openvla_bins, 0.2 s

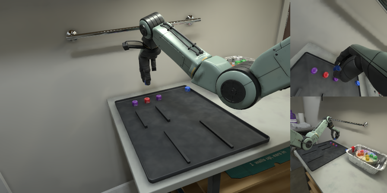R 9 -75 825, 9 90 42, -14 -40 90, 18, tips 20 37 148, 31 74 149, 8 75 149, -13 51 69. Camera 386, -10 -90 -41

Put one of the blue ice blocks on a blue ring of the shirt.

162 114 137 128 128 127 7 128 128 128 128 128 128 128 128 128 128 128 128
